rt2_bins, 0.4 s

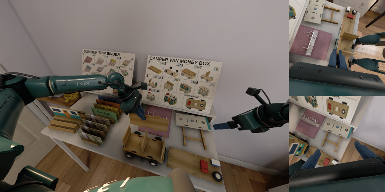R 474 -236 201, 40 31 -86, 61 -79 -1, 110. L 419 117 185, -1 -54 -84, -100 -2 3, 5. Base. Head 16 39. Camera 112 24 565, 75 22 -62, 28 -96 0

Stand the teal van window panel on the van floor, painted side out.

0 128 128 128 128 128 128 1 128 128 88 128 128 128 255 128 128 128 128 128
